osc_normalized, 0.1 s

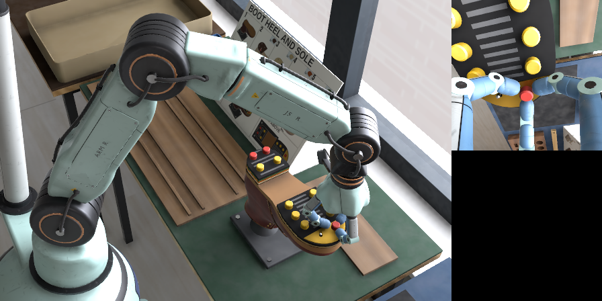R 404 -256 1025, 0 0 -100, 75 -66 0, 19, tips 0 -18 131, 15 7 132, -15 9 131. Base. Camera -129 -738 1947, 35 60 -72, 86 -50 1

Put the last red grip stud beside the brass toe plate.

[0.000, 0.000, 0.000, 0.000, 0.000, 0.000, 0.68, 0.000, 0.000, 0.000, 0.010, 0.009, -0.001, 0.000, 0.000, 0.000, 0.000, 0.000, 0.000]
